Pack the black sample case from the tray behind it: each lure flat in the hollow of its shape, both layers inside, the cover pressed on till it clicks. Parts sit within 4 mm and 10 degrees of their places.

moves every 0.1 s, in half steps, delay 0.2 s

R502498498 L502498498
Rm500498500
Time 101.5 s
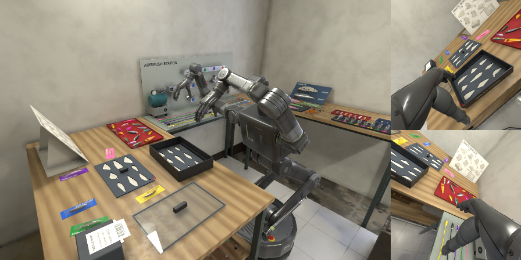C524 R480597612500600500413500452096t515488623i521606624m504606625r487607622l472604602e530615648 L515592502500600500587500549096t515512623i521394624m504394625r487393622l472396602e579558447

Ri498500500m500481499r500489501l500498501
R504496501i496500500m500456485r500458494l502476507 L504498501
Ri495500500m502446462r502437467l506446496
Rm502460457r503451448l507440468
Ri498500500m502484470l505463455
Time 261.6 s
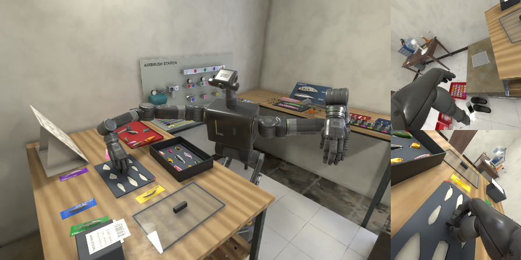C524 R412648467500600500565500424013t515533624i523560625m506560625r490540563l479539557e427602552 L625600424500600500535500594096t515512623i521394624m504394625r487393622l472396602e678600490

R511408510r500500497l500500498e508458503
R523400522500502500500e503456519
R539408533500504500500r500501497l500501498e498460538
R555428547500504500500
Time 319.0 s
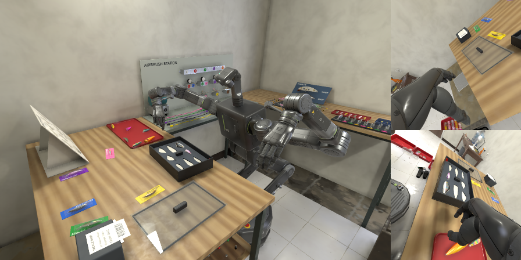C524 R447630559500600500516500401022t514521624i515573625m506544574r490541566l479539559e474595651 L568600414500600500577500564096t515512623i521394624m504394625r487393622l472396602e647600445

R475502532500578500500e527510535
R475502530500578500500e520508525
R475502530500580500500e517504521
R475502532500580500500e512496512
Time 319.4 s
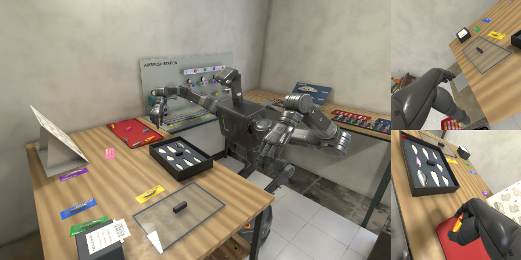C524 R441630565500600500463500407022t514521624i515573625m506544574r490541566l479539559e480597658 L568600415500600500577500564096t515512623i521394624m504394625r487393622l472396602e647600445

R473504532500580500500
R473506532500578500500
R473506532500578500500
R472508534500578500500
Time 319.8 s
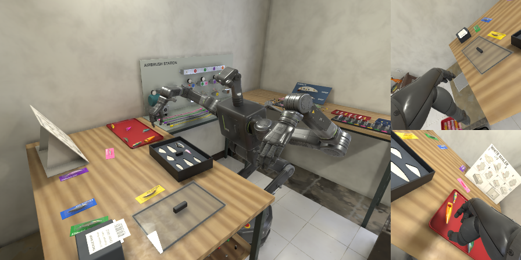C524 R436631571500600500420500440022t514521624i515573625m506544574r490541566l479539559e481596659 L569600415500600500577500564096t515512623i521394624m504394625r487393622l472396602e647600445

R472508534500578500500
R470510536500578500500e482476471
R468510537502580500500e481472469
R467512539502580500500e479476466
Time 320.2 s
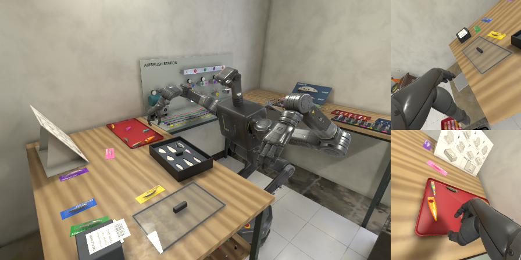C524 R431633578501600499401500490022t514521624i515573625m506544574r490541566l479539559e479593656 L569600415500600500577500564096t515512623i521394624m504394625r487393622l472396602e647600445

R465516541500578500500e478482462
R463518545500576500500e479488466
R463518545500570500500e481488467
R467518539502558502500e484494473
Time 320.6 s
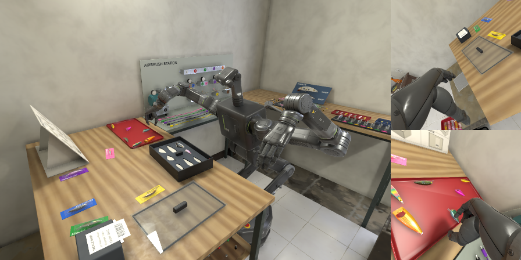C524 R424636586501600499409501542022t514521624i515573625m506544574r490541566l479539559e474590649 L569600414500600500577500564096t515512623i521394624m504394625r487393622l472396602e647600445

R477514529502540502500
R489506517
R499500506500506500500
hold
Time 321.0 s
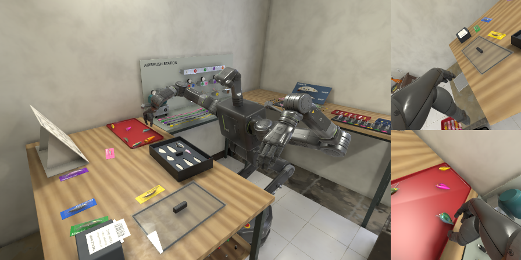C524 R418640593500600500430500572022t514521624i515573625m506544574r490541566l479539559e472589645 L568600414500600500577500564096t515512623i521394624m504394625r487393622l472396602e647600445

R502498500
hold
hold
hold
hold
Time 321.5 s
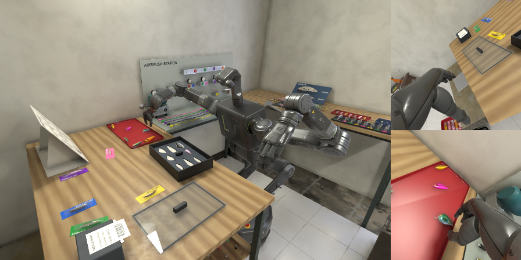C524 R418640593500600500431500572022t514521624i515573625m506544574r490541566l479539559e472589645 L568600414500600500577500564096t515512623i521394624m504394625r487393622l472396602e647600445

R484510501
R469524501
R469538501
R480540501
R492534501
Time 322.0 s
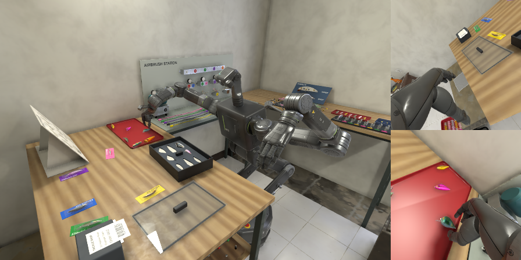C524 R413644593500600500431500572022t514521624i515573625m506544574r490541566l479539559e470590643 L568600414500600500577500564096t515512623i521394624m504394625r487393622l472396602e647600445

R498524502t500503500i500497500
R502514502t500505500i500495500
R502506502i500495500
Rt500504500i500495500
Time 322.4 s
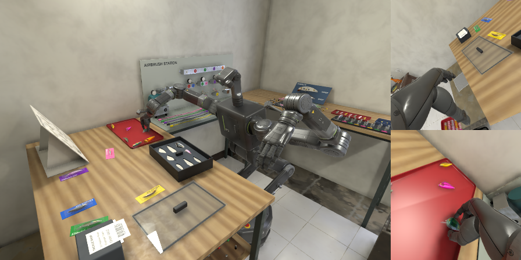C524 R412650593500600500431500572019t515523624i515570625m506544574r490541566l479539559e469593643 L568600414500600500577500564096t515512623i521394624m504394625r487393622l472396602e647600445

Rt500504500i500494500
Rt500501500i500498500
Rt501505499i501494498m500500499r500500499
R502502502t501508498i501491497m500500497r500500497l500500497
R502492502
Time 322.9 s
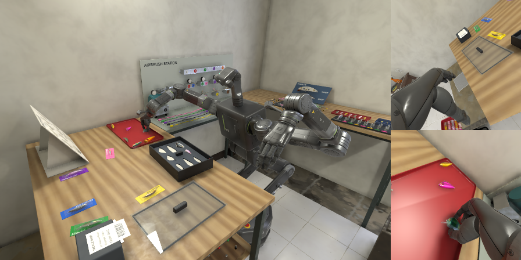C524 R412650593500600500431500572016t515526625i515568626m506544574r490541566l479539559e469593643 L568600414500600500577500564096t515512623i521394624m504394625r487393622l472396602e647600445

R502474502t501509498i501491498m500500497r500500497
R503446494498496500500m500500497r499500497l501501498e506478499
R511418481498490500500m500500497l501501498e509464495
R525408457500482500500m500500497r500500497l500501498
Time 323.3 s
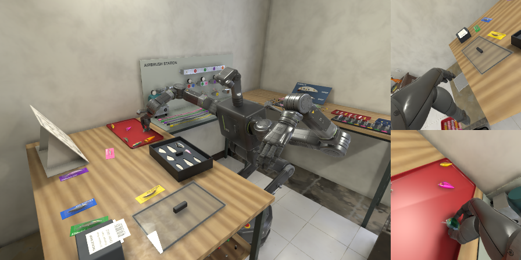C524 R412647593500600500431500572014t515526624i515567625m507544570r491541563l479540556e470591643 L568600414500600500577500564096t515512623i521394624m504394625r487393622l472396602e647600445

R541416432500474500500
R551440411500466500500m500500497r500501497l500500498
R556460400500462500500e494466461
R557478398500458500500m500500497r500501497l500501498e493470456
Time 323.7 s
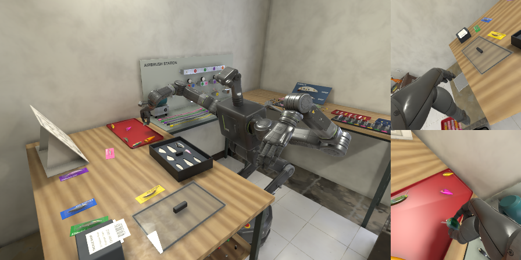C524 R418631583500600499421500562014t515526624i515567625m507544567r490541560l479541554e470584639 L569600415500600500577500564096t515512623i521394624m504394625r487393622l472396602e647600445

R559488396500456500500e491476454
R559496396500454500500e489482452
R559496396498454500500m500501499r499501499l500500499e490482448
R559496398498452500500e492484450
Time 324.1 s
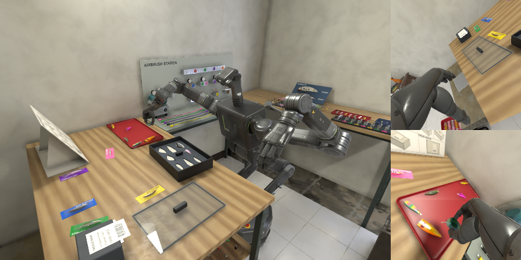C524 R429627562500600500407500536014t515526624i515567625m507544564r490542557l478542552e468579629 L568600414500600500577500564096t515512623i521394624m504394625r487393622l472396602e647600445

R561498398498452500500e492486446
R559500398498450500500e491492442
R559500398498452500500e491494440
R559500398498452500500e494494436
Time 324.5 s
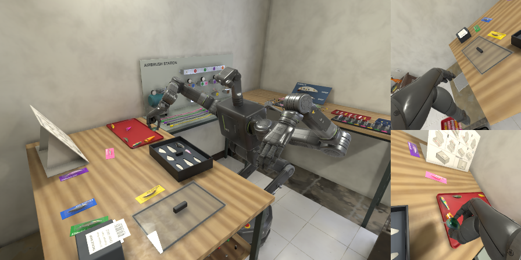C524 R440627540500600500400500504015t515526624i515567625m507545563r490542556l478542551e467576618 L569601414500600500577500564096t515512623i521394624m504394625r487393622l472396602e647600445

R559502396498454500500e497492429
R559506396500456500500
R559508396498458500500
R559514398498462500500
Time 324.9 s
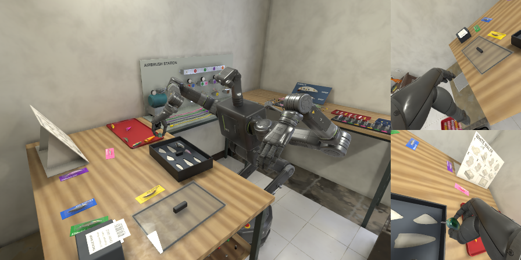C524 R452628519500600500404500472015t515526624i515567625m507545563r490542556l478542551e466574603 L569600414500600500577500564096t515512623i521394624m504394625r487393622l472396602e647599445

R557514398498466500500e507508414
R553512409498472500500e512504421
R544510424498480500500e515502433
R530506452498488500500e509506455
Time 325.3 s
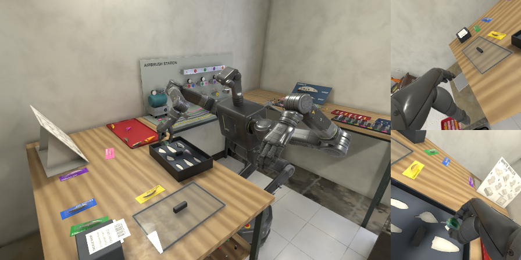C524 R464631495500600500416500446015t515526624i515567625m507545563r490542556l478542551e467576587 L568601414500600500577500564096t515512623i521394624m504394625r487393622l472396602e647600445

R513502480
hold
hold
hold
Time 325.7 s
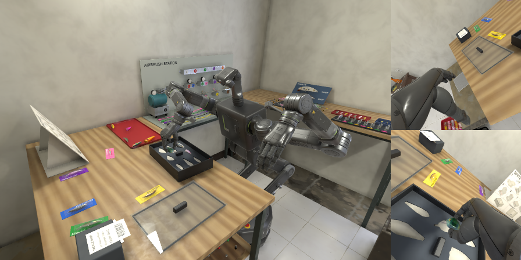C524 R468632489501600500419500442015t515526624i515567625m507545563r490542556l478542551e468577581 L569600414500600500577500564096t515512623i521394624m504394625r487393622l472396602e647600445

R502498502
Rt500509498r500501500
hold
hold
R498514502500506500500
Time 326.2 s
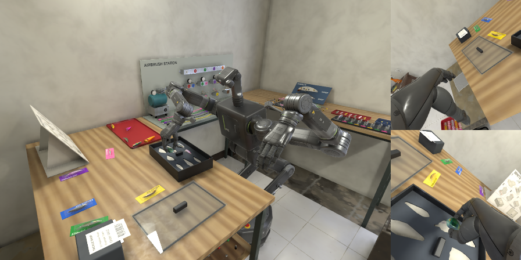C524 R468632489501600499418500442015t515526624i515567625m507545563r490543556l478542551e468577581 L569601414500600500577500564096t515512623i521394624m504394625r487393622l472396602e647600445

R496530499502510502500
R498540500502508502500
R500536500
R502528502
